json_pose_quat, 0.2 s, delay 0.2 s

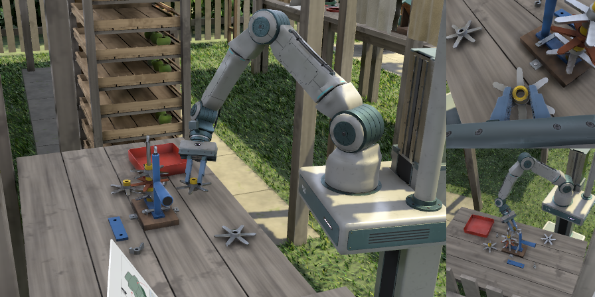R 473 -203 62, 24 66 -71, 94 -35 0, 27. Camera 668 1321 791, -17 -91 -38, -98 18 1
{"arm": {"position": [0.473, -0.203, 0.062], "rotation": [0.220, -0.759, -0.527, -0.313], "gripper": 0.027}}

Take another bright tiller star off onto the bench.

{"arm": {"position": [0.473, -0.203, 0.029], "rotation": [0.219, -0.759, -0.527, -0.313], "gripper": 0.017}}
